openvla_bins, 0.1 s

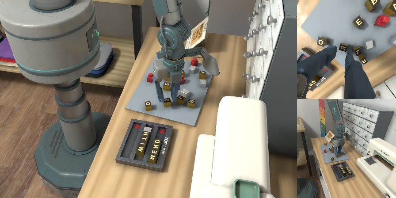R 80 -9 1098, 2 71 70, 98 -16 13, 28. Camera 1581, -2 -71 -70

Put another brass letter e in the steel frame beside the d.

128 131 131 128 128 128 80
